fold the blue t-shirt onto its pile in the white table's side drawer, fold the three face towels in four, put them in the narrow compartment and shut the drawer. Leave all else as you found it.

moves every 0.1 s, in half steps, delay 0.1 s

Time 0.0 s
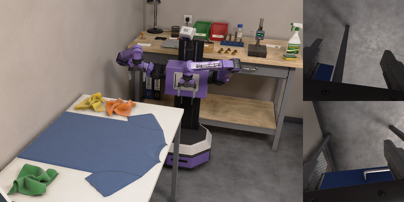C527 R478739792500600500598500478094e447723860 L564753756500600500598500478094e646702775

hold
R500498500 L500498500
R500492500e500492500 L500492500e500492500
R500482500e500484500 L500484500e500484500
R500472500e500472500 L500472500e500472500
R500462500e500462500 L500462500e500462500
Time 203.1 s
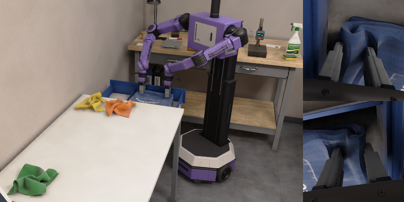C527 R487776815498600492528509596036e508674887 L535776801497600492472491404036e580681747

R499446498 L499446498
R499440496 L501440498
R499436498 L499438496
R499438496 L499438496
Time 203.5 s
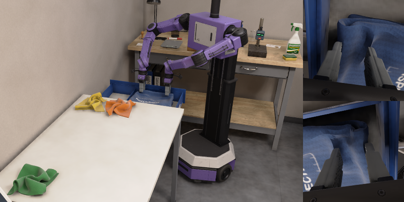C527 R487769815498600491528509595039e508670889 L535769801497600492472491404039e579676743

R499438496e503478518 L499438496e492466477
R500436494502500501510e502482515 L498434493501500498510e492466479
R491422481503500503500 L498422479500500494500e496460465
R483406466506500508517 L495408461501500490509e496450457
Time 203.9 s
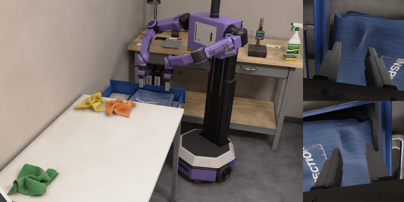C527 R487759814497600492528509596049e508667892 L534759800497600492472491404049e578671739

R475394451507500511500 L491394445500500485500e501442448
R473388444511500514509 L490388436501498484509e503438449
R472386441511500514500 L489386432499498481500e507436450
R469384443510500516509 L491384433499498481509e507434454
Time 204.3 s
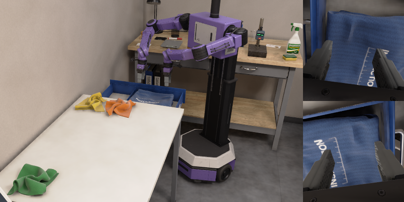C527 R483743807492600495528507596067e505664888 L533743792504600492472494404067e578662731

R469384443510500516500 L490384434499500481500e508434461
R469384443510500516509 L490384434499500481509e508434467
R471384443511500514500 L490384434501500482500e509430469
R471386443511502514509e480482456 L491384433501500482509e510432474
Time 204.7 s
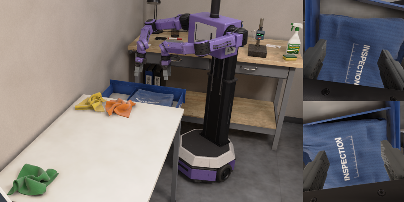C527 R478726799484599500527504596085e501661879 L532726783513599492472496404085e579652725

R471386443511502514500e475466430 L491384433501500482500e511432478
R472390446511502514500e478460429 L490390436499500481500e510436486
R479416458509500511500 L493418454500500485500
L496450472
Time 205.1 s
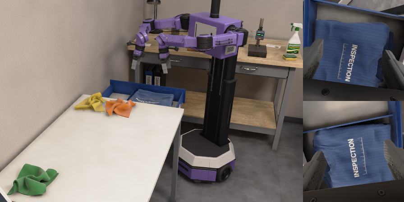C527 R474709790477597506528501596094e497656869 L530709773522597493472499404094e581642722

hold
R499494498
hold
hold
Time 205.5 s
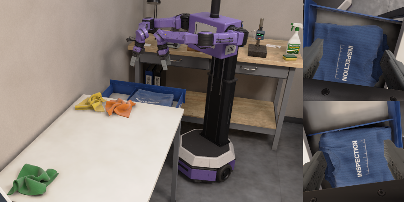C527 R473705788475597508528500596094e497655867 L530705770525597493472500404094e581641722

L507538485501500504494
L513576470502500509487e519550464
L519610458504500514500e532570449
L522622454506500516494e539580445
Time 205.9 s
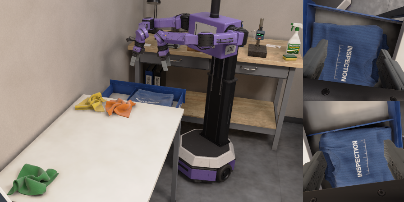C527 R473705788475597507528500596094e497655867 L531711768523597493472500404081e584646718

L523624452506500516500e545584449
L523626452506500516494e550582452
L523626452504500516500e552580457
L523626452504500516493e553576464
